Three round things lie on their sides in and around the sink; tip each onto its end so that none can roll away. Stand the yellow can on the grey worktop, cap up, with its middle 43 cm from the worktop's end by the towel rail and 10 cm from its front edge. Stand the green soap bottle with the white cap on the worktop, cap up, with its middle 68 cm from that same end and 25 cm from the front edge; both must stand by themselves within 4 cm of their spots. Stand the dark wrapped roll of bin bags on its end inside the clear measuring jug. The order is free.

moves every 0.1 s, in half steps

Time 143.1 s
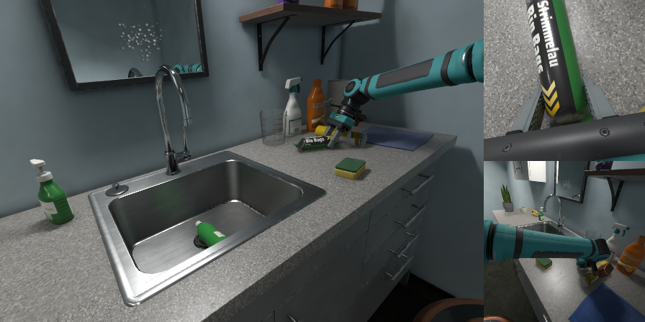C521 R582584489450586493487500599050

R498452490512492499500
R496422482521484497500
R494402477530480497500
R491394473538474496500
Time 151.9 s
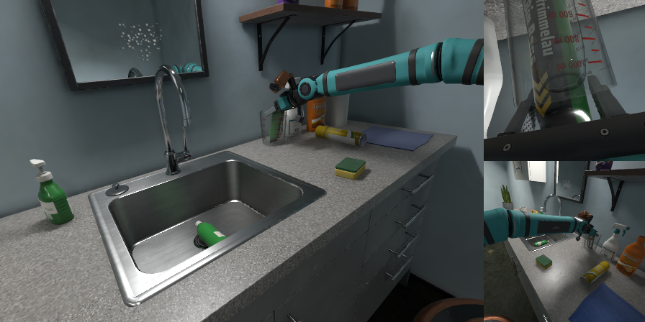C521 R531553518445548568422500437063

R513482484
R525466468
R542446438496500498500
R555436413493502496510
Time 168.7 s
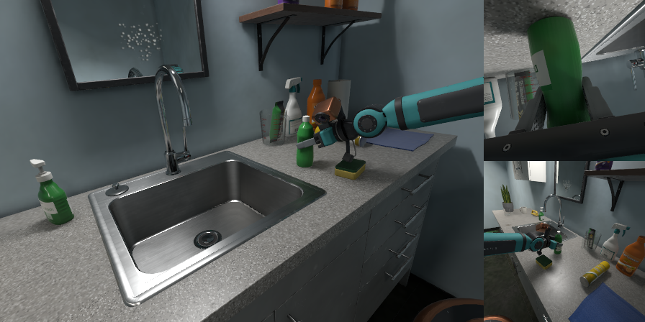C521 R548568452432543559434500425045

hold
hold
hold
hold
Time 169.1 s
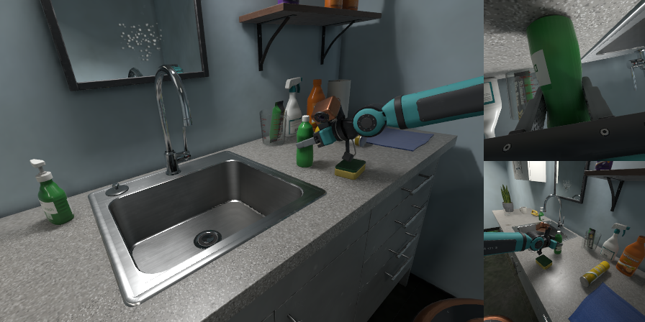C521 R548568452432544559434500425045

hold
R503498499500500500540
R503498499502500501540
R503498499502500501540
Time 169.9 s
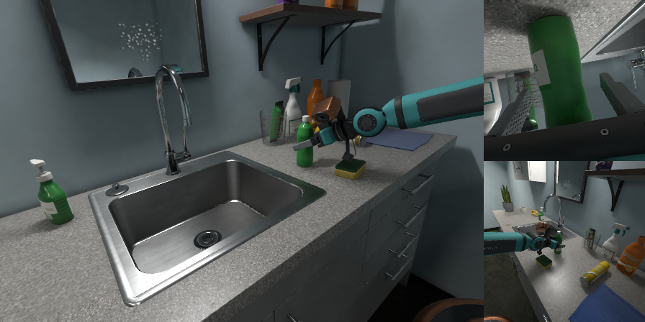C521 R548568452432544559434500425093

hold
R516484486
R534470472
R562452453497502496500
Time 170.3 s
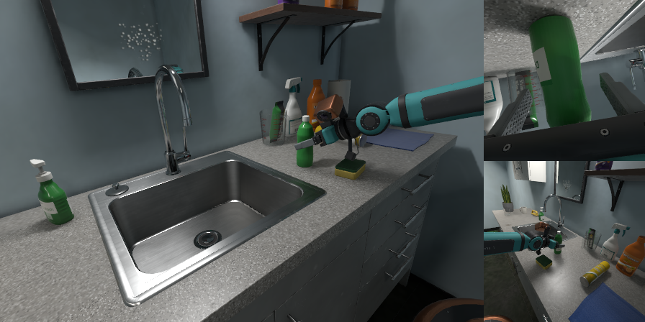C521 R550566450432544559434500425093

R586442440493502492500
R609444434484502483500
R625450438476502477500
R631462454469504469500
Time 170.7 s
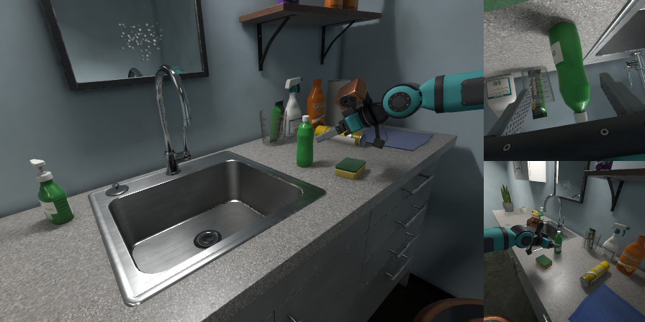C521 R566558441437554556433500425093

R625474473464504464500
R613484503461506462500
R599492530461506462500
R584498556460506460500
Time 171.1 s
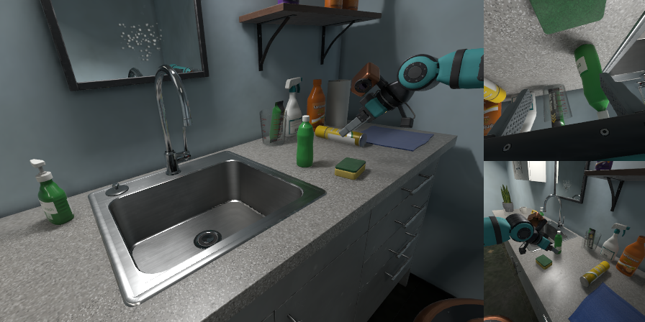C521 R583555441450574545431498427093

R573502577460506460500
R562506596460506460500
R555508608462508461500
R551512617462508461500
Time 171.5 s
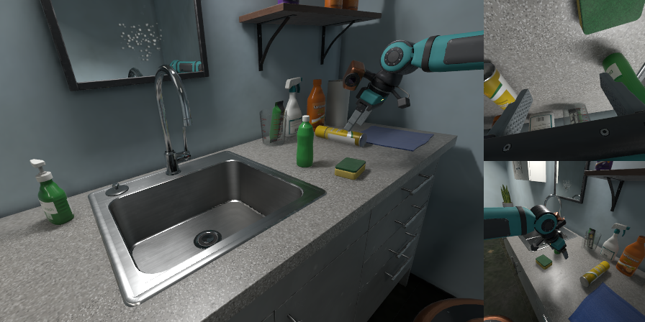C521 R592556455468590529429497430093

R547512620462508461500
R544512623462508461500
R539514623460506460500
R535518623460506460500
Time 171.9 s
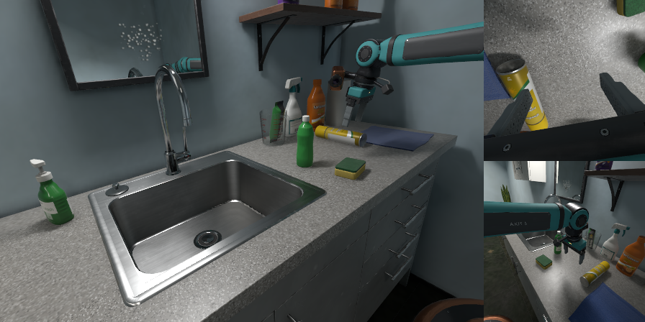C521 R599558473488599510426498433093

R531522621460506460500
R526528618461506462500
R523532615461506462500
R516536606462506465500
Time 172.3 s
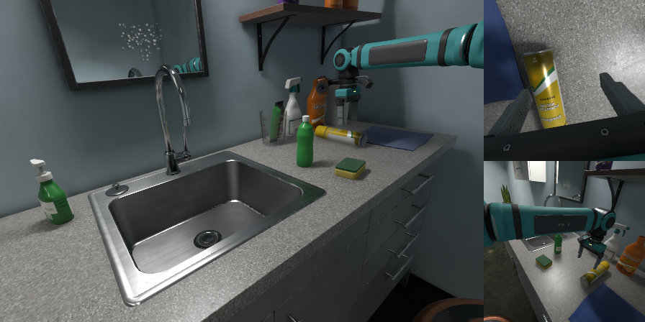C521 R602562491508599490424499436093

R511538598462506468500
R507536580469506473500
R504530563475504478500
R502520537485502486500
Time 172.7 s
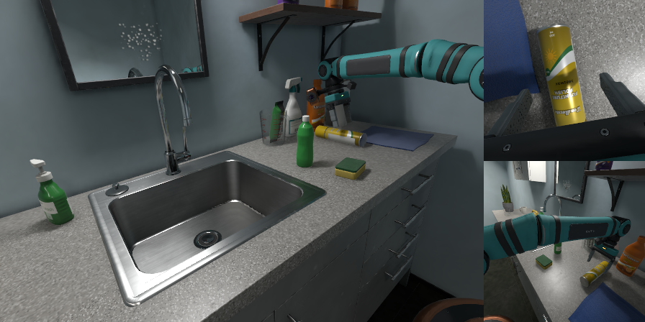C521 R604567503521594473422499438093

hold
R500502504
R500498500498500499500
hold
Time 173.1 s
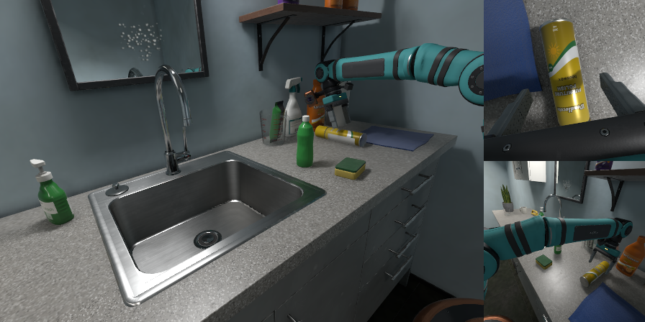C521 R604568505523593471422500438093

hold
R499498497
hold
hold
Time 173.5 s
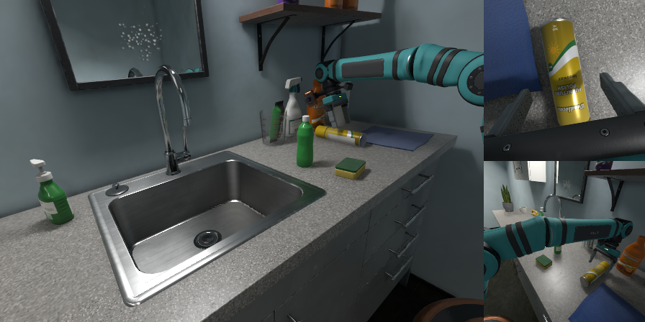C521 R604569505523593471422500438093

hold
R498498495
hold
hold
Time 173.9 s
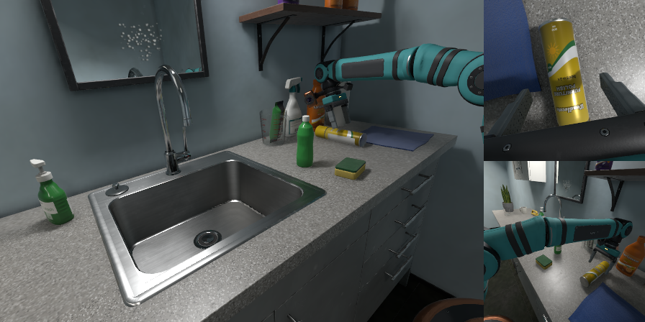C521 R603569505523593471422500438093

R499496497
hold
hold
R503508495496500496500
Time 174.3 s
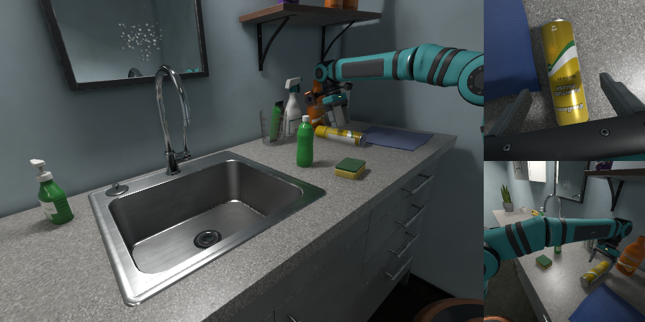C521 R603568505523593471422500438093

R506520492490502493500
R508540488486502488500
R511554487484502487500
R511558487486500488500
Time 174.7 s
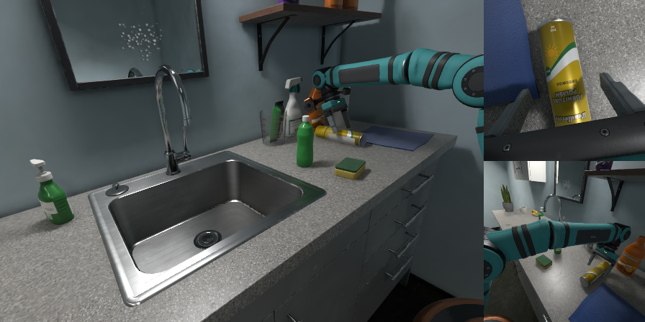C521 R605575503527589464421500439093

R508556488
R507548490494500495500
R504538493
R503524495
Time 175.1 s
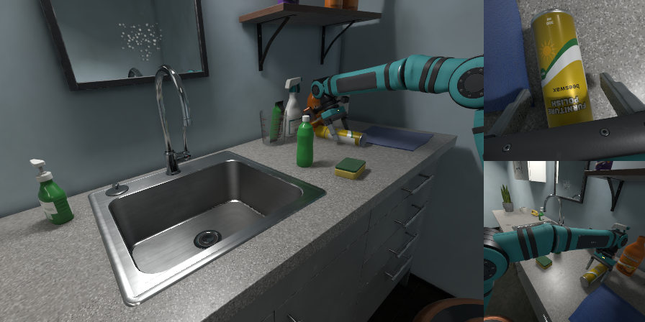C521 R606582502530587461421500439093

hold
hold
R500500496500500500460
R500498496500500500460
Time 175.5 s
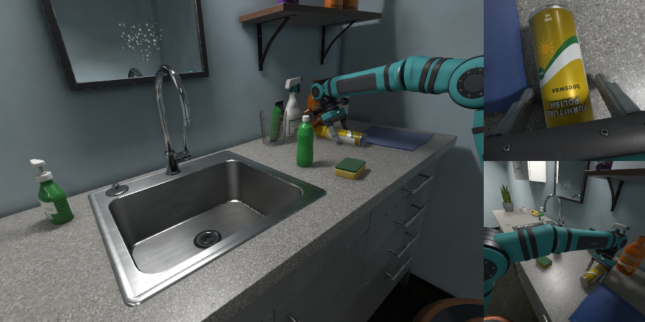C521 R606583502530587461421500439072

R499498497500500500460
R501496498500500500460
R501496498500500500490
R501496498500500500490
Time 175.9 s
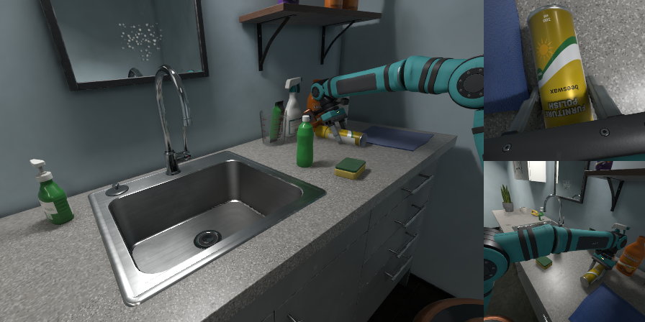C521 R606584502530587460421500439057

R499496497500500500490
hold
hold
hold
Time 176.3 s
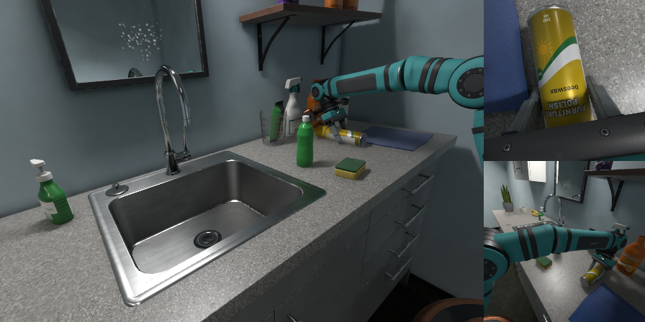C521 R606584502530587460421500439057

hold
hold
hold
hold
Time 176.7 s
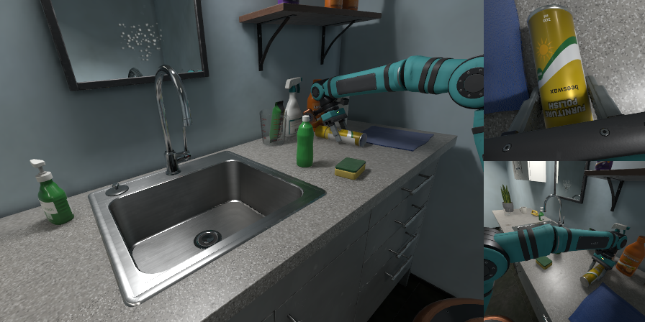C521 R606584502530587460421500439057

R501496498
hold
hold
R504478493507502504500
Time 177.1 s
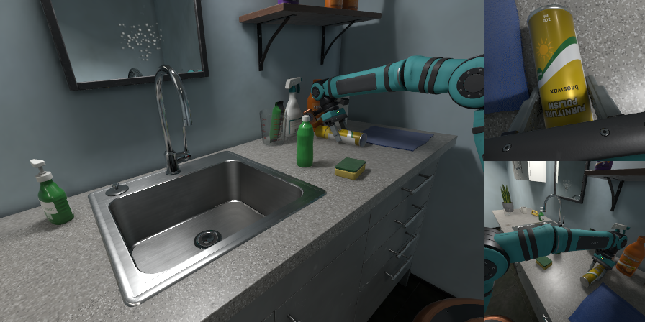C521 R606584502530587460421500439057

R505462485514502507500
R509442473525504513500
R513432462533504519500
R513426455540506522500
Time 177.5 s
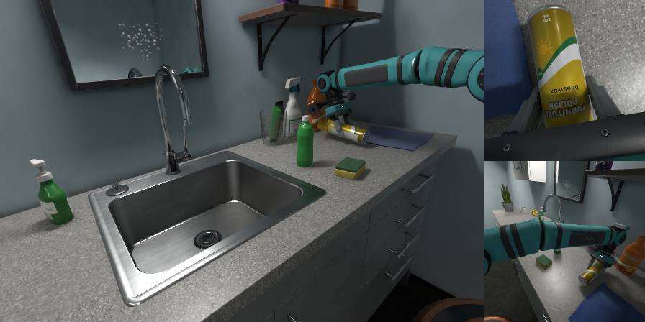C521 R607576499524593471420502440057

R515426452546506525500
R516428450547506526500
R516430450547506526500
R516432450546508528500
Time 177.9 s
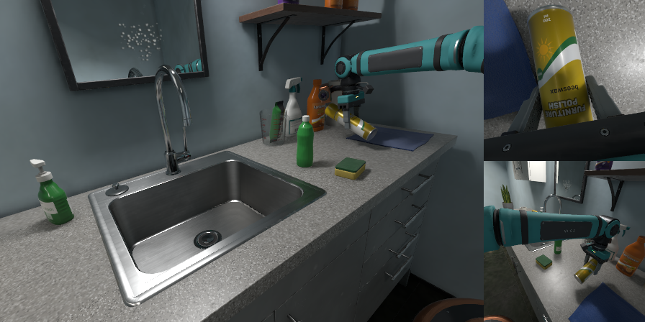C521 R610566492510599494417505444057

R516432450546508528500
R518434451546508528500
R519434449547506526500
R519434449547506526500
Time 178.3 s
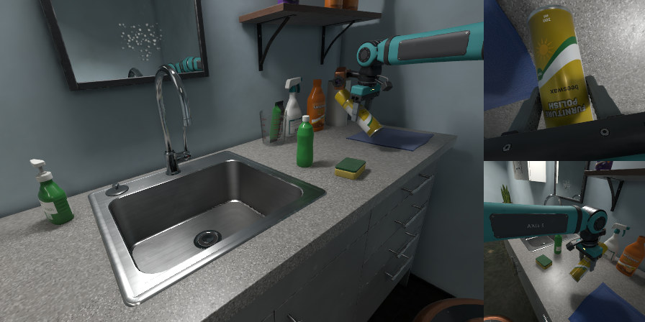C521 R612557484496598518415506448057

R519434449547506526500
R519434449547506526500
R521438450547508526500
R520444447546508528500
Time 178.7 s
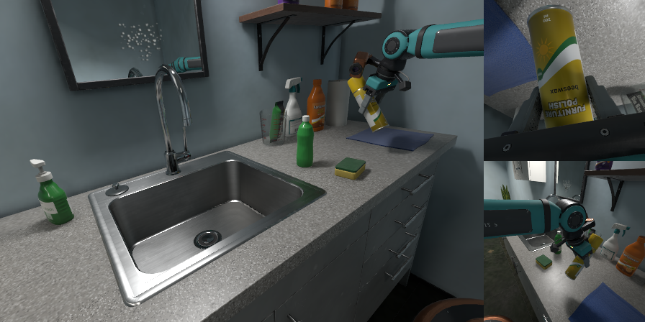C521 R615548477484590541412506453057

R521456445546508528500
R522472444546506528500
R522492442547506526500
R522516444546506525500
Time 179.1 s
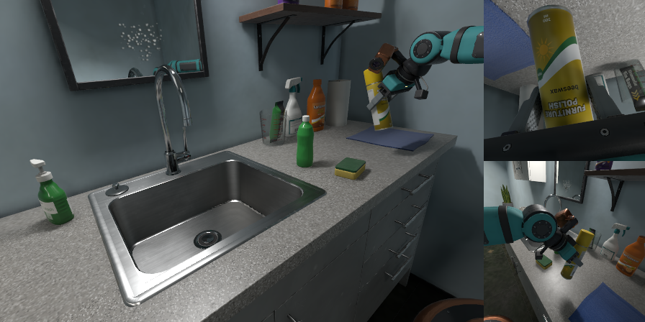C521 R618544469474574562410504457057

R522538446543508526500
R520562452539506524500
R516576459532506521500
R513580469526504515500
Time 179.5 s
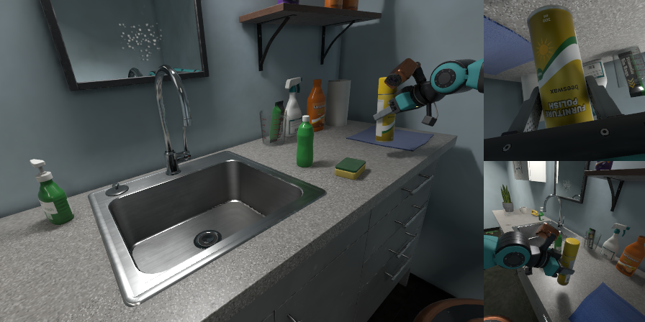C521 R621553462468556576408501461057

R510574476517504511500
R507562486511502505500
R504548491
R503530495
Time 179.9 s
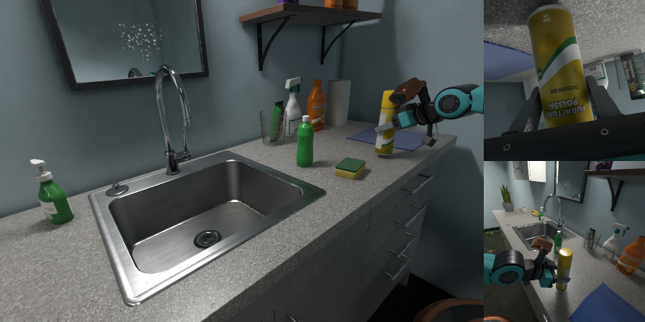C521 R622563460467550580408500462057

hold
hold
hold
hold
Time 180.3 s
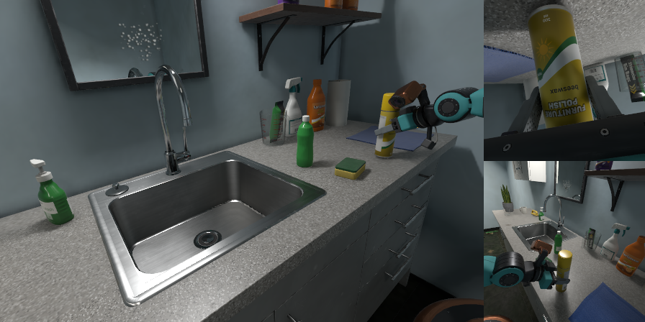C521 R622564460467550580408500462057

hold
hold
R502498501
hold
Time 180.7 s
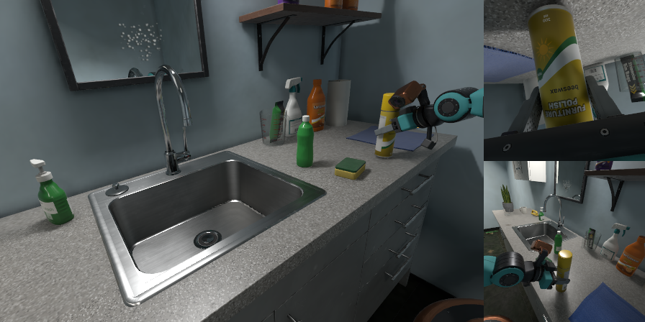C521 R622564460467550580408500462057

hold
R501498498502500501500
hold
hold
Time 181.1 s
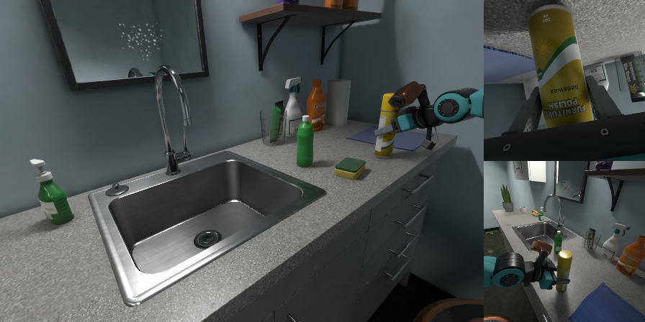C521 R622564460467550580408500462057

hold
hold
R503502499
R503506499
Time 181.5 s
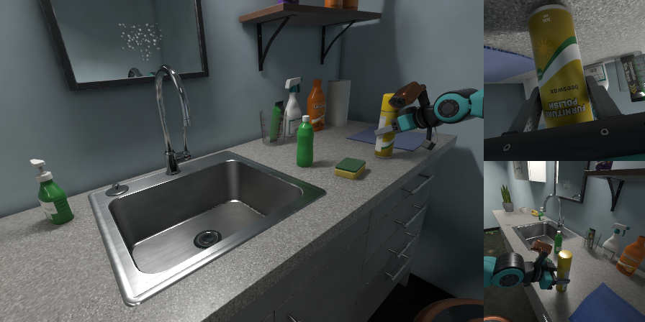C521 R622565460467550580408500462057

R503510499
R501512498
R501514498
R501496498
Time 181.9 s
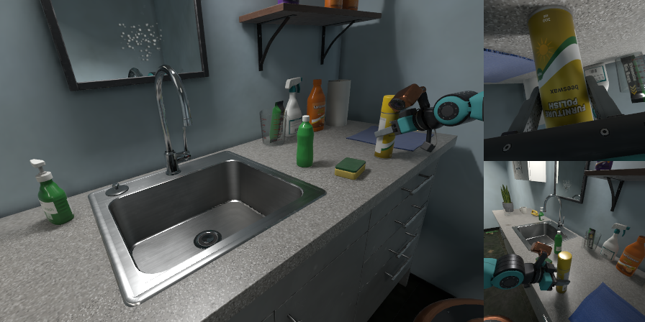C521 R622566460467549581408500462057

hold
hold
hold
hold
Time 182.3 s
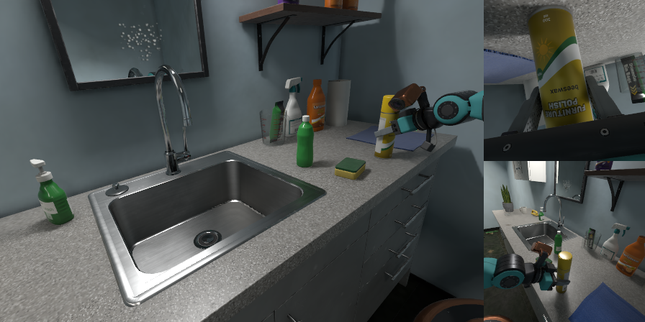C521 R622566460467550580408500462057

hold
R501498498500500500536
hold
hold
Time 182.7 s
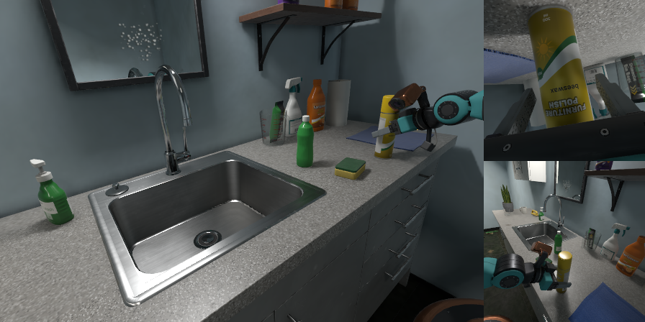C521 R622566460467550580408500462082

hold
hold
hold
R507484486
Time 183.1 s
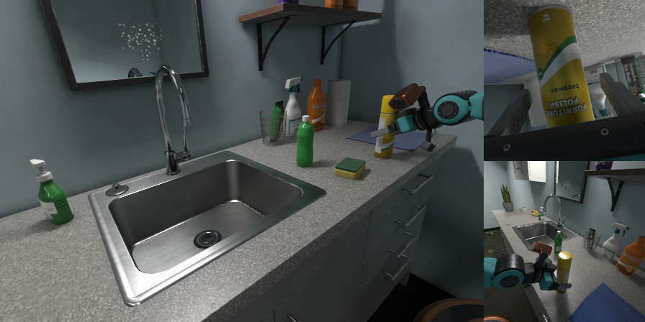C521 R622566460467550580408500462093

R513468471
R522444446
R529426429
R532416422
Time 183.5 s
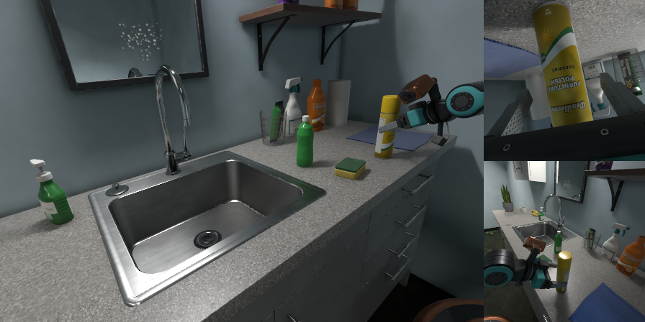C521 R625558453467550580408500462093

R532416422
R527428433
R522442446
R515462465
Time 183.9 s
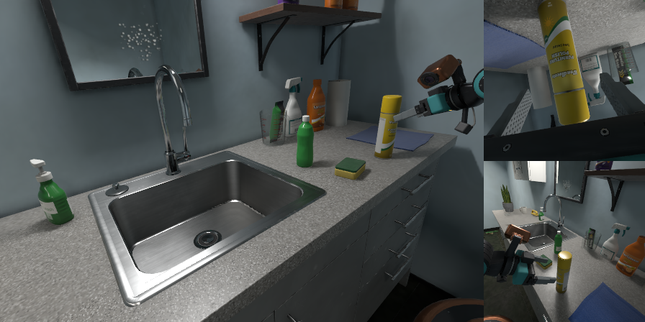C521 R629547443467549580408500462093

hold
hold
hold
hold
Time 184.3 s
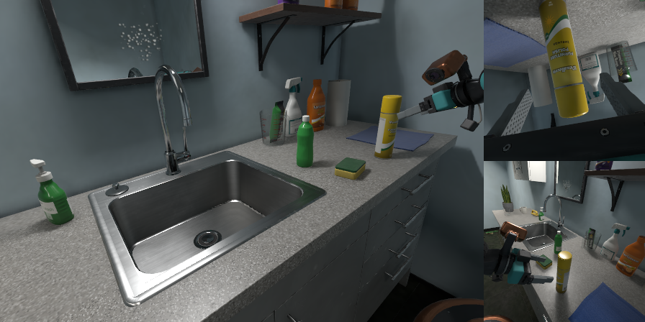C521 R630546441467550580408500462093

hold
hold
hold
hold
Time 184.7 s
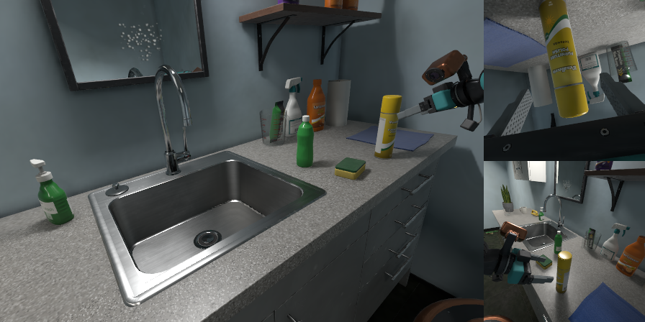C521 R630546441467550580408500462093

R499500502
hold
hold
hold
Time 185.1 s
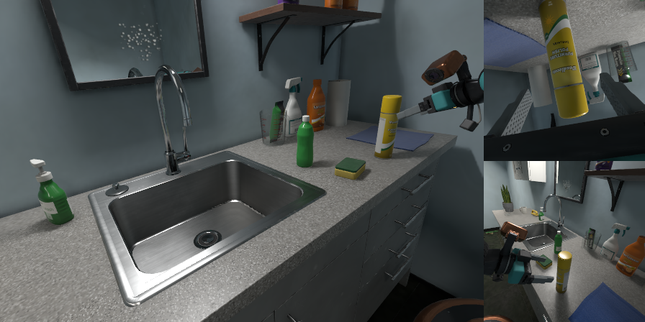C521 R630546441467550580408500462093

hold
hold
hold
hold
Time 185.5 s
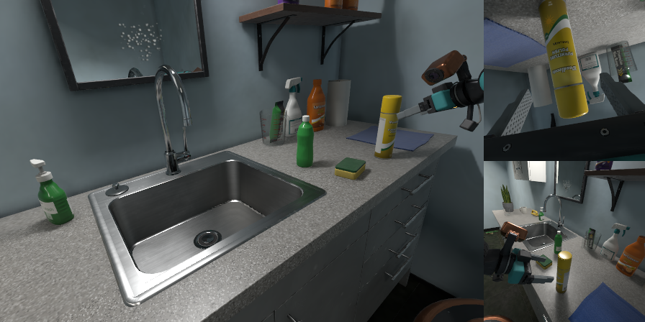C521 R630546441467550580408500462093

hold
hold
hold
hold
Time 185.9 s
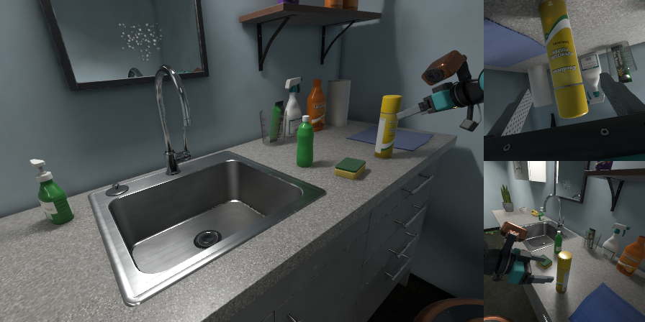C521 R630546441467550580408500462093

hold
hold
hold
hold
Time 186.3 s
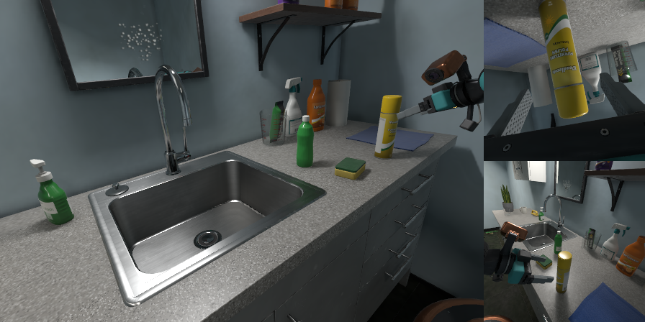C521 R630546441467550580408500462093

done
